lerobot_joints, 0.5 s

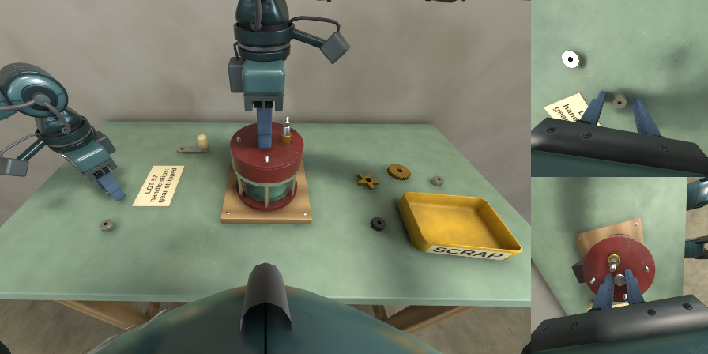R joints 122 14 -100 92 -60 88 -14, 406 1 150, 0 0 -100, -100 1 0, 21. L joints 121 67 -123 112 -81 82 5, 410 326 14, 0 0 -100, 59 81 0, 48. Torso joints 246. Base. Head 0 46. Camera 110 0 356, 70 0 -72, 0 -100 0
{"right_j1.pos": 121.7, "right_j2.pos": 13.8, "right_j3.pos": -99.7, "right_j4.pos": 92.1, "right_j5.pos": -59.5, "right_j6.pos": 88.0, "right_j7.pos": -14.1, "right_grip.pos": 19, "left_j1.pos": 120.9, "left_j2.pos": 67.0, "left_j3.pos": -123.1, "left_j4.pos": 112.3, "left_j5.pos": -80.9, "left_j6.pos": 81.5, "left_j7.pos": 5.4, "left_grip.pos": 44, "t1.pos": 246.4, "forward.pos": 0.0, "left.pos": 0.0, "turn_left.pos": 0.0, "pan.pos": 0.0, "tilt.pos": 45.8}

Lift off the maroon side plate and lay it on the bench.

{"right_j1.pos": 124.9, "right_j2.pos": 12.9, "right_j3.pos": -96.6, "right_j4.pos": 86.9, "right_j5.pos": -56.4, "right_j6.pos": 93.7, "right_j7.pos": -16.2, "right_grip.pos": 0, "left_j1.pos": 121.2, "left_j2.pos": 67.0, "left_j3.pos": -122.9, "left_j4.pos": 112.3, "left_j5.pos": -80.6, "left_j6.pos": 82.0, "left_j7.pos": 5.4, "left_grip.pos": 44, "t1.pos": 246.4, "forward.pos": 0.0, "left.pos": 0.0, "turn_left.pos": 0.0, "pan.pos": 0.0, "tilt.pos": 45.7}
